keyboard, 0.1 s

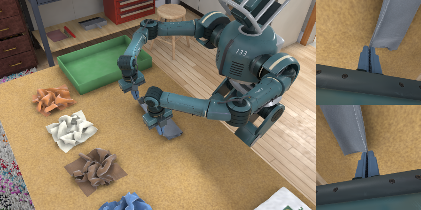R -97 932 1043, 14 99 9, -85 17 -50, 2. L 18 927 822, 14 99 8, 85 -16 50, 2. Base. Camera 999, 0 69 73, 100 -1 0

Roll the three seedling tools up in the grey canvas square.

R> a4 f10 s2 L> a4 f10 s3
